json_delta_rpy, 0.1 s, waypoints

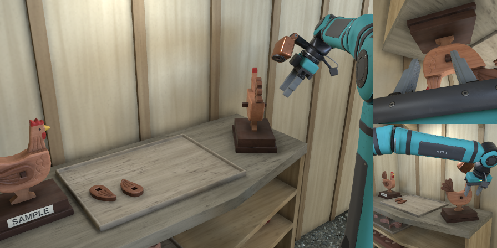R 651 -117 170, 17 52 -84, -95 32 0, 54. Camera -454 515 565, 89 -24 -38, -26 -96 -1

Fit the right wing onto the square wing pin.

{"arm": {"position": {"x": -14.0, "y": 24.5, "z": 60.0}, "rotation": {"roll": 0.2, "pitch": -0.4, "yaw": -0.2}, "grip": 0.59}}
